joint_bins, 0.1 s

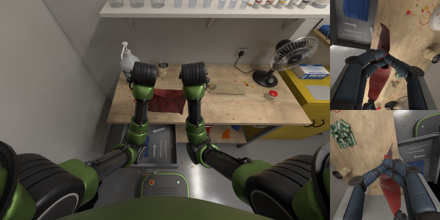R joints -20 22 131 -23 -106 -167, 533 -110 1224, 17 -3 -99, -97 15 -17, 0, tips 0 -4 144, 12 4 145, -12 4 147. L joints -24 23 129 -26 -106 -165, 533 85 1224, 17 3 -98, 97 16 18, 0, tips 0 6 143, 12 -7 143, -12 -3 146. Torso joints 734. Base. Head 0 58. Camera 104 0 1725, 53 0 -85, 0 -100 0

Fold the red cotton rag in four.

126 121 133 127 131 129 0 128 128 128 128 128 128 128 128 128 128 121 133 129 131 129 0 128 128 128 128 128 128 128 128 128 128 128 128 128 128 128
